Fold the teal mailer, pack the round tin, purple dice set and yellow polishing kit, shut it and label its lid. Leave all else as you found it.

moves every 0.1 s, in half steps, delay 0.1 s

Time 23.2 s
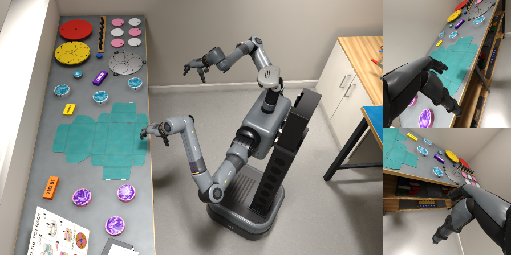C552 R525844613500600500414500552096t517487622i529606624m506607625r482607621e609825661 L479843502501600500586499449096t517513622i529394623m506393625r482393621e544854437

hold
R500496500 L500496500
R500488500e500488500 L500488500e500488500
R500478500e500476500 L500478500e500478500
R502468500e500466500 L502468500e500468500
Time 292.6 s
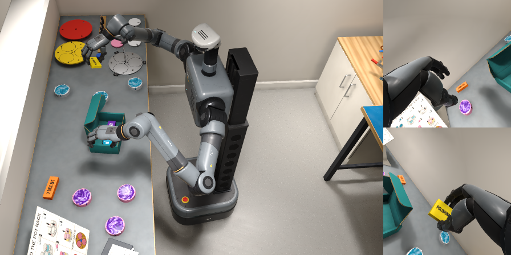C552 R398797584474595484420469449045t518514624i526576624m506576624r485575621e473817660 L428798462469595504594531489059t517491624i527416624m506416624r484415621e530816428

R500500502 L500500502 B491500463
L501498506 B487501446
R506498510t500513498 B485501438
R504498507498500500500 B485501438
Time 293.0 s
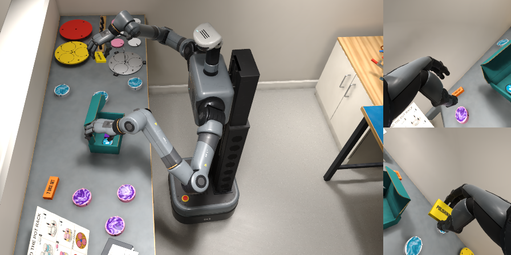C552 R404797599472595487416469456045t518514624i526576624m506576624r485575621e486817667 L423798474470595507593531480059t517491624i527416624m506416624r484415621e522816431

L502498500 B486501446
B489501458
R498500493 B494500477
L499502496
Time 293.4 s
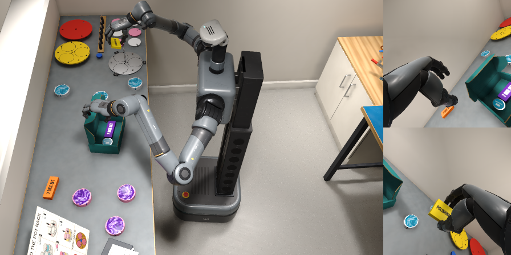C552 R421797626470595491409469472045t517515623i526576624m506576624r485575621e514818677 L418798500471595512588531464059t517491624i527416624m506416624r484415621e506816439

R495502495 L497502495
hold
L500500498
hold
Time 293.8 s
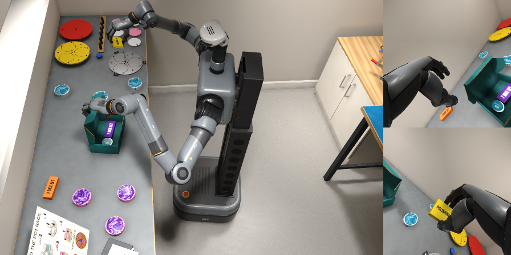C552 R421798625471595491409469472045t517515623i526576624m506576624r485575621e513818677 L417798499471595512588531464059t517491624i527416624m506416624r484415621e506816439

hold
hold
hold
hold
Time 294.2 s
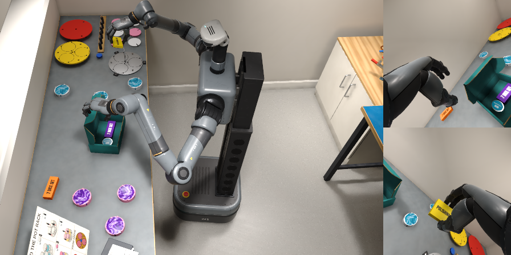C552 R421797625471595491409469472045t517515623i526576624m506576624r485575621e513818677 L417798499471595512588531464059t517491624i527416624m506416624r484415621e507816439

hold
R506526458500502498500
R510552414501506496500
R509564395502508492500
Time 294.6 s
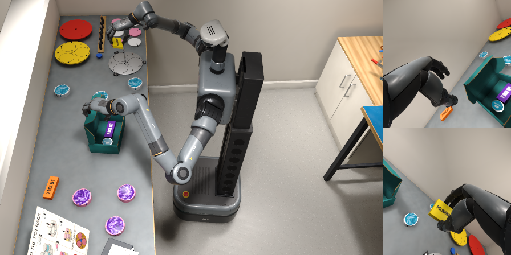C552 R421800622471595491409470473045t517515623i526576624m506576624r485575621e513818677 L418798500471595512588531464059t517491624i527416624m506416624r484415621e506816439

R509566395500510490500
R508566399500512490500
R509566401500512490500
R509566401500510490500t499512499
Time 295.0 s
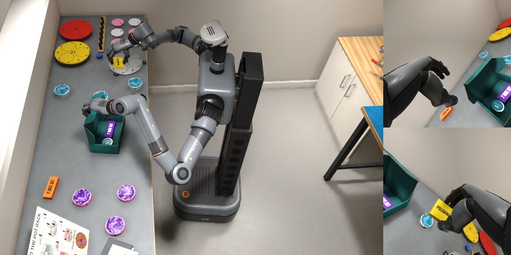C552 R423814599477597494405476480045t517515623i526576624m506576624r485575621e504820671 L417798499471595512588531464059t517491624i527416624m506416624r484415621e506816439

R508566399500510490500
R508568399501512488500
R507568401501512488500
R508568399500512490500
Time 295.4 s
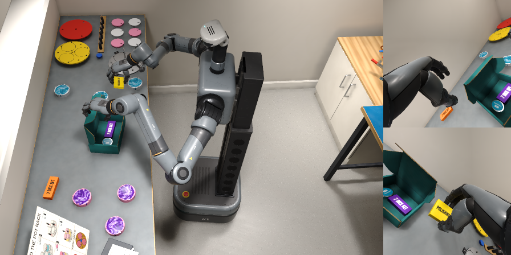C552 R425829578485599497402485488045t516514624i526576624m506576624r485576621e491825658 L417798499471595512588531464059t517491624i527416624m506416624r484415621e506816439

R507566401500512490500
R501568403501512488500
R487570408501510488500t501513499i500494500m500497500r500497499
R471574415500512490500
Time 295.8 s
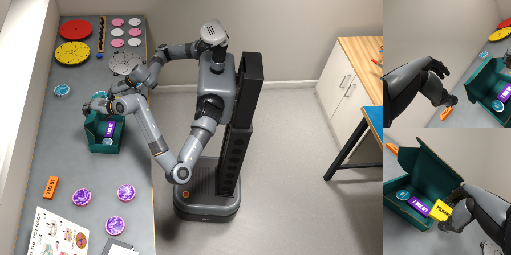C552 R427844556493600499400493497045t516514624i526576624m506576624r485576621e481830639 L417798499471595512588531464059t517491624i527416624m506416624r484415621e506816439

R464572426500512490500
R474546455
hold
hold
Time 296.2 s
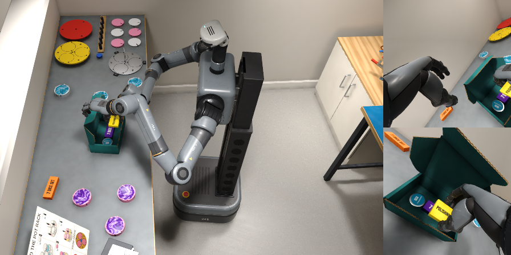C552 R421858541500600501400500505045t516515624i526576625m506576625r485576621e478832623 L417798499471595512588531464059t517491624i527416624m506416624r484415621e506816439

hold
R500500502500500500500
hold
R490508500
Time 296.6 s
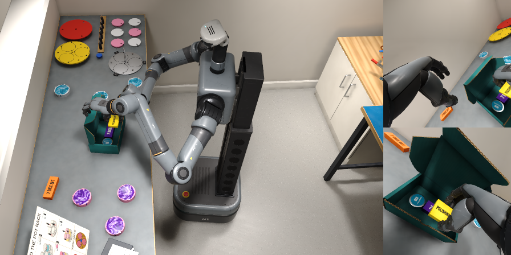C552 R421858541500600500400500505045t516515624i526576625m506576625r485576621e478832623 L417798500471595512588531464059t517491624i527416624m506416624r484415621e506816439

R475522502t502512498r500498500
R468538503
R475546502e502504500
R485546503
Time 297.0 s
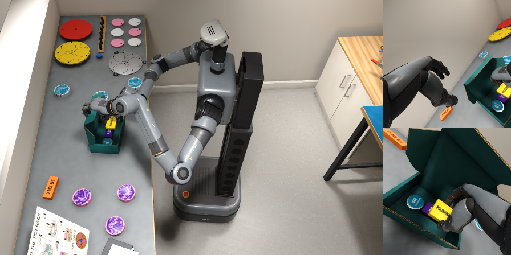C552 R416863541500600500400500505045t517515624i526576625m506576625r485576621e478832622 L417798499471595512588531464059t517491624i527416624m506416624r484415621e506816439

R493542502
R500536500
R502530500
R502520500
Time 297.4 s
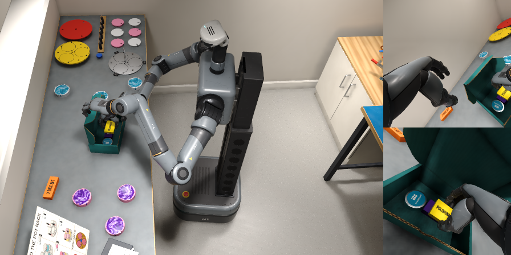C552 R414872542500600500400500504045t517515624i526576625m506576625r485576621e479834622 L417798499471595512588531464059t517491624i527416624m506416624r484415621e506817439

hold
hold
R500502500t500506500i500497500m500498500r500499500
R502498500t500499500i500499500m500499500r500499500
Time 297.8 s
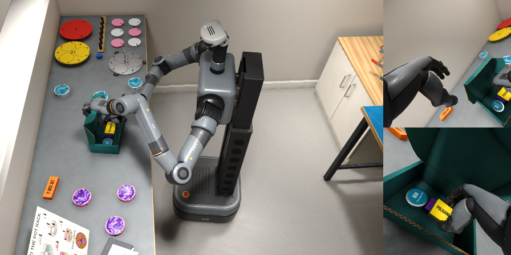C552 R414874542500600500400500504045t517515624i526576625m506576625r485576621e480835622 L417798499471595512588531464059t517491624i527416624m506416624r484415621e506817439

R502488500i500501500m500501500r500501500
R502478500t500499500i500502500m500502500r500502500
R504462499t500499500i500503500m500503500r500503500
R508448500t500498500i500503500m500503500r500503500
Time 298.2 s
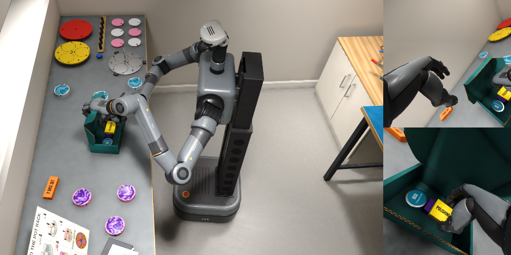C552 R415871542500600500400500505049t517512624i526578625m506578625r485577621e479835622 L417798499471595512588531464059t517491624i527416624m506416624r484415621e506817439

R525440500t500496500i501505500m500505500r499506500e490482506
R539440499t500498500
R531460499
Rt500501500
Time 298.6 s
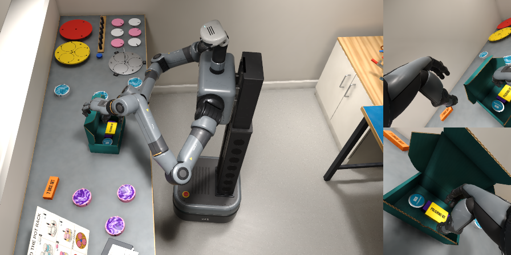C552 R420859541500600500400500504057t517510624i527583625m506583625r484583621e478832623 L417798499471595512588531464059t517491624i527416624m506416624r484415621e506816439

hold
R498500500
Ri500499500
hold
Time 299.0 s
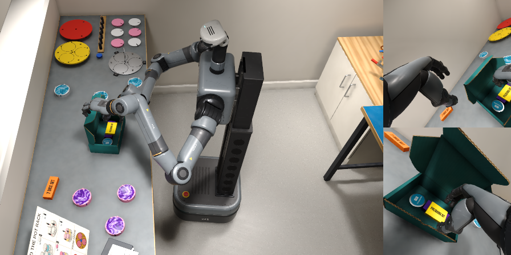C552 R421858541500600500400500505057t517510624i527583625m506583625r484583621e478831623 L417798499471595512588531464059t517491624i527416624m506416624r484415621e506816439

hold
R500500498
hold
hold
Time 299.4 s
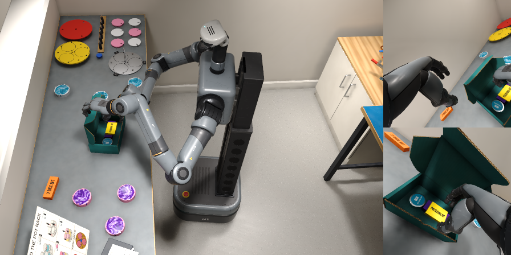C552 R421858541500600500400500504056t517510624i527583625m506583625r484583621e478831623 L417798499471595512588531464059t517491624i527416624m506416624r484415621e506816439

hold
R524452512487484503500t499497500i500503500m500503500r500503500 L484536498516522494500t500502500i500498500m500498500r500498500
R546406523474468506500 L466572498532544487500
R554390531469462509500e527500585 L453586497539552485500
R550392533469462509500e529498577 L447584500541552485500
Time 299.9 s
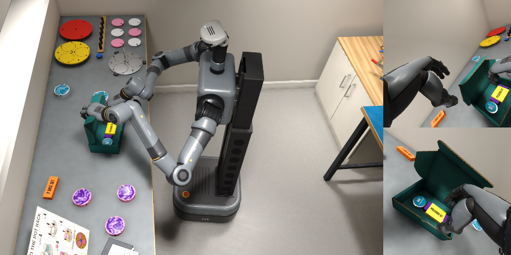C552 R426848543498600490400497493060t517509624i527585625m506585625r484585621e480832631 L414806499479594527583532454062t517492624i527415624m506414624r484414621e506823442

R528398538471464508500t500499500e527496566 L444584501541550485500
R502406544476466507500 L443580499538550487500
R479426544481474504500 L447566500531542489500
R467444543485482503500 L454550501525534492500
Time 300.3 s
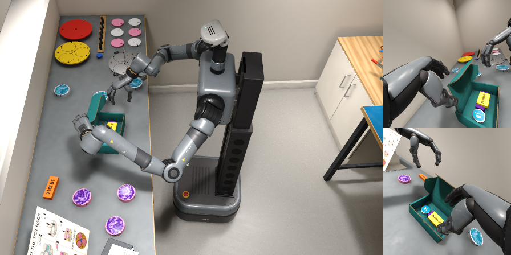C552 R432826550497595469406487468062t517507624i527585625m506586625r484586621e485831645 L404823501506582557565540435062t517493624i527414624m506414624r484414621e495831453

R463452543489486504500 L457544498523530491500
R455460543485482503500 L469532499516522494500
R437474547478474505500 L487516501507508498500
R423508545471464508500 L499504498
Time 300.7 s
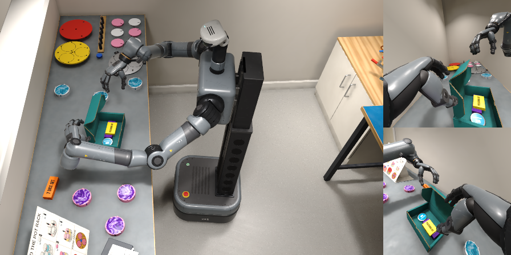C552 R424815559500591459412481457062t517507624i527585625m506586625r484586621e487829650 L396832502525570567552549429063t517493624i527414624m506414624r484414621e480824465

R417552536465456510500
R415576527463456510500
R423576523467460509500 L497502497
R431566521471464509500
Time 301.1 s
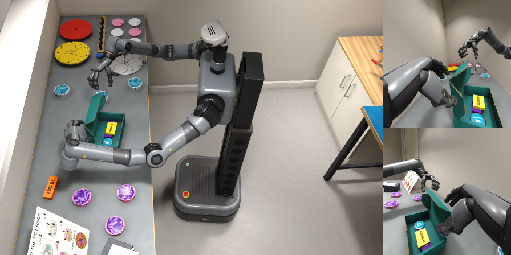C552 R407823566511579439429464440062t517507624i527585625m506586625r484586621e489834647 L396832501525570567552549430063t517493624i527414624m506414624r484414621e480824465

R456544512480476507500 L500500500
hold
R501502502
hold
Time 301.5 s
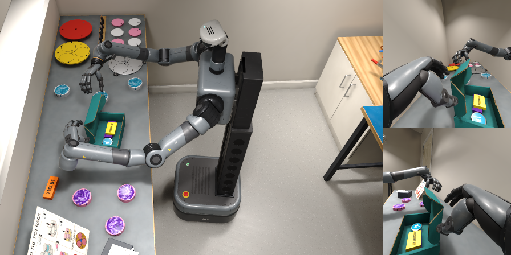C552 R397832568519570431442451434062t517507624i527585625m506586625r484586621e484833639 L395833501525570567552549430063t517493624i527414624m506414624r484414621e479824466

hold
hold
R498502500 L498502500
R498502500
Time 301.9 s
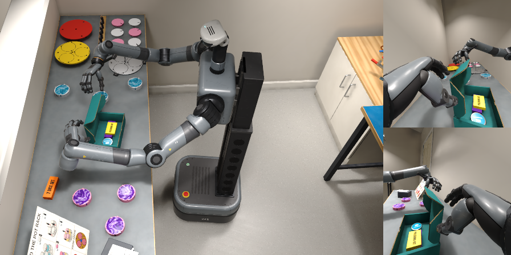C552 R397832569519570431442451435062t517507624i527585625m506586625r484586621e484834639 L395833501525570567552549430063t517493624i527414624m506414624r484414621e479824466

L500500500
hold
hold
R503504480 L504504519
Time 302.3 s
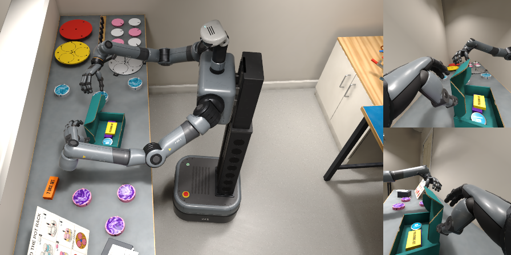C552 R397832569519570431442451434062t517507624i527585625m506586625r484586621e484833638 L395833501525570567552549430063t517493624i527414624m506414624r484414621e479823466

R507506461 L509506539
R511508455 L510508544
R510506459 L512508538
R509508463 L514508536
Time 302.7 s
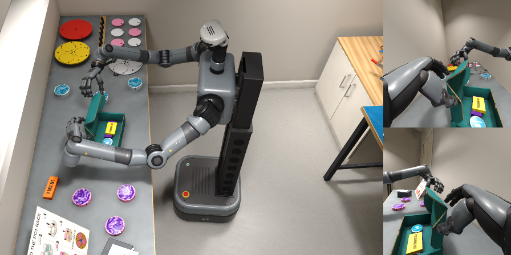C552 R398833562519570431442451434062t517507624i527585625m506586625r484586621e484835636 L396834508525570567552549430063t517493624i527414624m506414624r484414621e481828466

R510510467 L513510532t500499500
R512510474500500502500 L513512524500500502500
R510510482 L510510517
R507508489500500502500t500502500i500500499 L508506510501500502500
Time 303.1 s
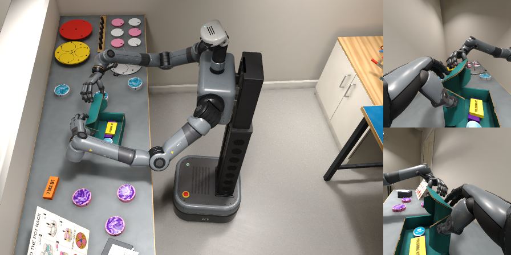C552 R400835555519570431442451434064t517506624i527586625m506586625r484586621e484837634 L399836514524570567552549430063t517494623i527414624m506414624r484414621e484832466

Lt499498500
Li500500501
Rt500502500
hold
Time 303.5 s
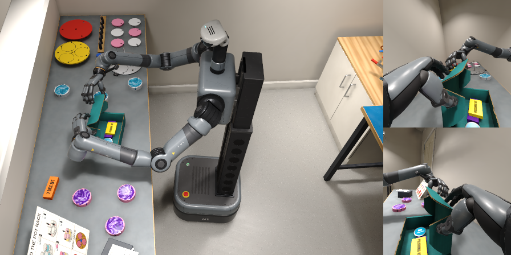C552 R401836554518570431443451434064t517506624i527586624m506586625r484586621e485838634 L400837515524570567551550430064t517494623i527413625m506414624r484414621e485834466

R502502499500500502500t500502500 L502502500
R513504499502500511500i500500501 L512506501500500510500
R525508498501500521500t500502500 L525508500499500520500i500501500
R533510498500500525500t500502500i500499501 L535510498500500525500t500497501
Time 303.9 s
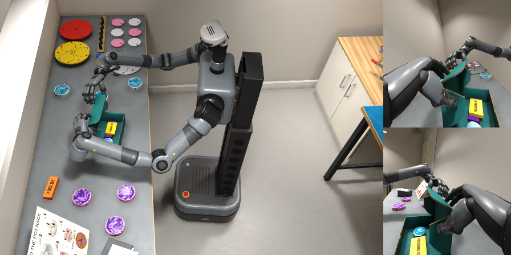C552 R403836554514571431446448434063t517507623i527587625m506586625r484586621e486839635 L402837515520571567549552430064t517494623i527413625m506414624r484414621e486835466

R535510498502500525500 L535512498502500527500
R532514497502500525500i500498500 L531514499502500527500i500502500
R530516497500500525500 L531516499500500525500t500499500i500501500r500502500
R532516497500500525500 L531516499500502525500t500496500i500502500m500501501r500505500
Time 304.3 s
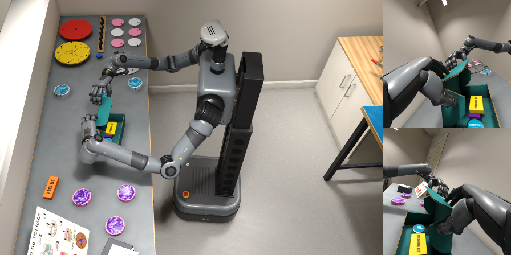C552 R409839554500573432456439434063t516507623i527587625m506586625r484586621e493846638 L408839515505573568537562431063t516492624i527413625m506414624r484414621e496842463

R532518497502500525500i500498500 L531518499500502525500t501495499i500503500m500502500
R529520499502500525500i500497500 L529520499500500525500t501495500
R527520498502498525500 L529522501500500525500t501495500i500505500m500502500r500502500
R527522498502498525500 L527522500502500525500t501495500m500502500r500502500
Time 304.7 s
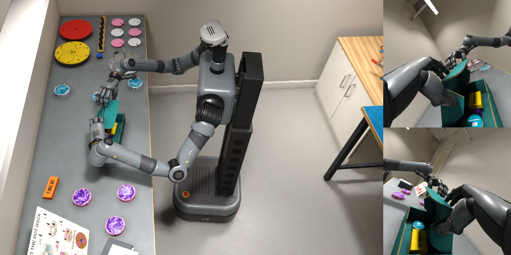C552 R416842553486573433469432433063t516507623i527587625m506586625r484586621e502851640 L414843515492573568525568431061t516491624i527412625m506416624r484418621e505849462

R525522498500500525500t502503501 L527524500502500525500
R525524498500500525500 L525524500500500525500t501498500i500504500
R523526499500500525500 L523526499500500525500t501499500i500503500
R521526499500500525500 L521526499500500525500t501500500i500502500m500499500
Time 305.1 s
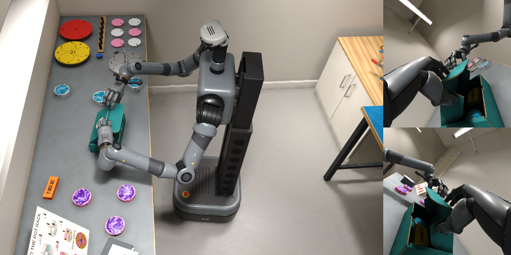C552 R421847553472569433483428433063t516507624i527586625m506586625r484586621e510856641 L420847515478569569511572432059t516490624i527413625m506417624r484420621e513854464

R519524498501500523500t501500500i500498500m500499500r500499500 L519526498501500523500t501500500
R513516499501500513500t501503500i500497500r501494500 L513516499t501500500
R504506499501500504500t500505500m500498500 L504506501499502504500t501500500i500502500
Ri500497500m500498499 Lt501500500
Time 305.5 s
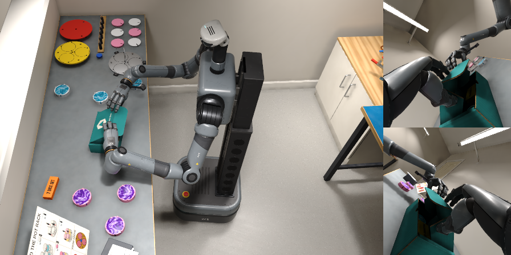C552 R424851553463565433493427432062t517507624i527586625m506585625r484583621e517859641 L423851514469565569502573432060t516492624i527413625m506417624r484420621e520858466

Rt500506500i500497500 Li500501500
Rt501504500r500499500
Rt501502500 L499496496
Rr500499500 L501480478499496498500i500501500
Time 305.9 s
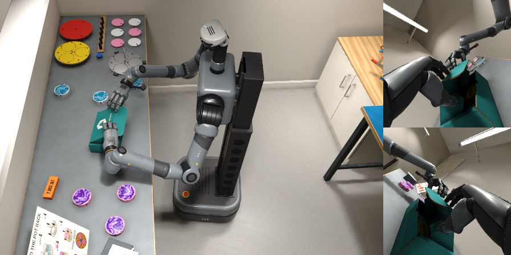C552 R424851553463565434493427432059t516509624i527586625m506583624r484580621e517859641 L423851514469565569501573432061t516492624i527413625m506417624r484420621e519858466

Rt500500499i500498500 L501464461496490493500t500501500i500499500r500499500e507482471
L501450455489474479500t500502500i500497500m500497500r500497500
L499448461481458467500t500508500i501492500m500491500r499487500
Ri500498500 L497456495478450462500t500511500i501490500m500487500r499484500
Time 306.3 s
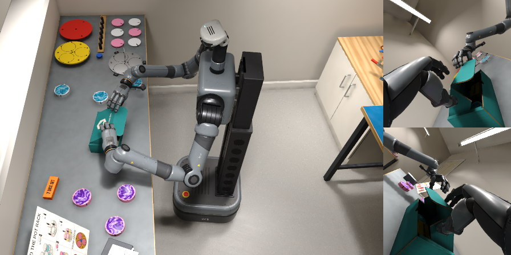C552 R424851553463565434493427432061t516508623i527586625m506583624r485579621e517859641 L423843506468573560519567428064t517493624i527411625m506415624r484418621e521855460

Rt501501500i500499500 L494466532476448461500i501493500
L491474562476448461500e477462468
L492480578476448461500e444466486
Rt501500500 L491488582477446459500e417468503
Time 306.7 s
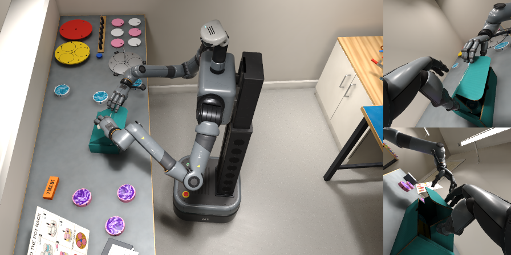C552 R424851553463565434493427432061t516507623i527587625m506583624r485579621e516859641 L422837513475591534563542434084t516504624i528403625m506403624r483403621e522846450

L492502576478446462500e402468522
L494522567478446464500e405476537
R500500498 L496540552479452466500
L498550533487468476500
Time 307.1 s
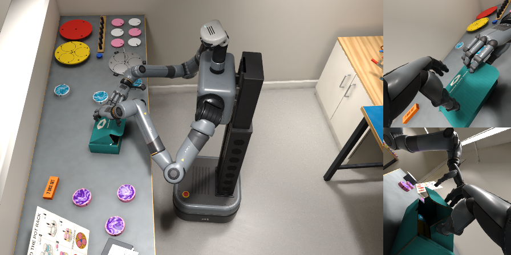C552 R424851553463565434493427432062t516507623i527587625m506583624r485579621e516859641 L421840527494599510592509461085t516504624i528403625m506403624r483403621e503840454

R500496502 L501552515495484488500
R495482519502500499500 L503550503
R483470537505500497500 L504546501
R446472536513500491500i500501500m500503500r499507500 L502528500
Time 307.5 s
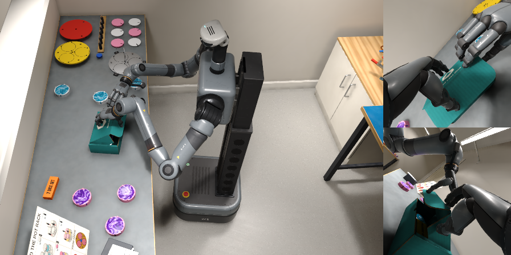C552 R423848556464566434492428431061t517507623i527585625m506583624r485579621e516859642 L422851530502600505596500471085t517504623i528403625m506403624r483403621e498841459

R409486519522500485500i500501500
R393506483529498480500 L496504501500500500500
R393522450532498477500 Lt501498500i500501500
R399530431534498477500
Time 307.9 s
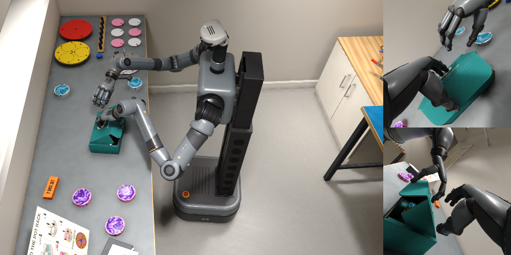C552 R402849555476583449484445418063t517507623i527586625m506586624r484586621e491844638 L421853530502600505596500471086t516505623i528403625m506403624r483403621e500842459

R409536425534498479500
R437554421531498483500 Lt501497501
R464572417527498484500
R488574423522498487500
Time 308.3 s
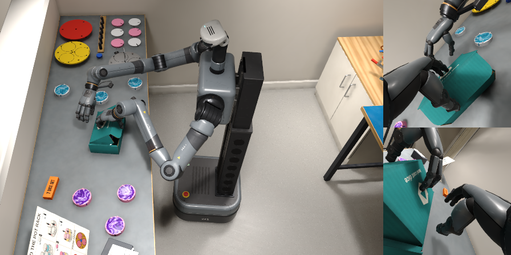C552 R387860540491594469479467408063t517507623i527586625m506586624r484586621e474826615 L421853530502600505596500471085t517505623i528403624m506403624r483403621e500842459

R501566436516500492500
R515548462511500496500 Lt500497501
R522528487
R516512500
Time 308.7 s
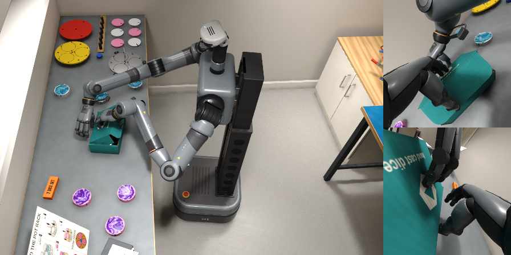C552 R389870531495597477479476405063t517507623i527586625m506586624r484586621e473823604 L422853530502600505596500471085t517504624i528403624m506403624r483403621e500842459

Rt500500501 Lt500497500
hold
hold
R500502498
